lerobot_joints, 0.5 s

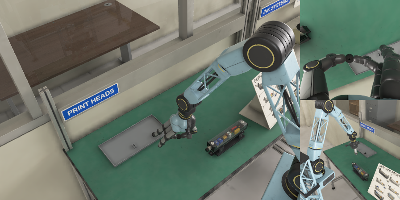R joints -2 23 -6 126 12 20 -59, 628 -22 123, 21 2 -98, 69 71 16, 20, tips 0 -25 157, 30 95 176, 0 19 159, -30 106 172. Torso joints 479. Base. Camera 107 789 1279, 47 -56 -68, -81 -57 -8
{"j1.pos": -2.2, "j2.pos": 22.8, "j3.pos": -6.0, "j4.pos": 125.5, "j5.pos": 11.8, "j6.pos": 20.4, "j7.pos": -59.0, "grip.pos": 13, "thumb_x.pos": 0.0, "thumb_y.pos": -24.6, "thumb_z.pos": 157.1, "index_x.pos": 30.3, "index_y.pos": 94.8, "index_z.pos": 176.5, "middle_x.pos": 0.0, "middle_y.pos": 18.9, "middle_z.pos": 159.4, "ring_x.pos": -30.3, "ring_y.pos": 106.1, "ring_z.pos": 171.6, "t1.pos": 479.0, "forward.pos": 0.0, "left.pos": 0.0, "turn_left.pos": 0.0}

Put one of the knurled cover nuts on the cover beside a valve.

{"j1.pos": 8.1, "j2.pos": 16.8, "j3.pos": -5.4, "j4.pos": 133.7, "j5.pos": 6.8, "j6.pos": 29.5, "j7.pos": -81.9, "grip.pos": 3, "thumb_x.pos": 0.0, "thumb_y.pos": -20.2, "thumb_z.pos": 155.3, "index_x.pos": 30.3, "index_y.pos": 94.4, "index_z.pos": 176.7, "middle_x.pos": 0.0, "middle_y.pos": 12.2, "middle_z.pos": 156.4, "ring_x.pos": -30.3, "ring_y.pos": 108.8, "ring_z.pos": 169.2, "t1.pos": 478.5, "forward.pos": 0.2, "left.pos": 0.0, "turn_left.pos": 0.0}
